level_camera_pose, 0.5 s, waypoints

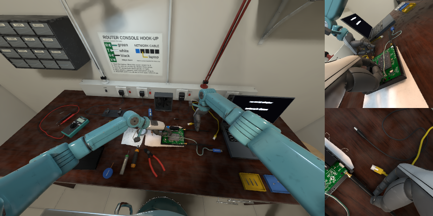R 213 572 363, -7 65 -75, 5 76 65, 0, tips 15 40 124, 17 55 125, 7 45 63. L -11 578 329, 14 99 4, -95 15 -26, 0, tips 33 -78 95, 29 -109 122, 5 -40 64. Base. Head 3 47. Camera 1342, 0 73 69, 100 0 0
R553643341493565425505576565000t500500500i500500500m500500500 L497644332514599504405515474000t500500500i500500500m500500500 B500500500 E500500

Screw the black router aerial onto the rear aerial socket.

R553643341494574433506567574000t500497500i500503500 L497645332513599504405514474000t501500500i500501500 E499500
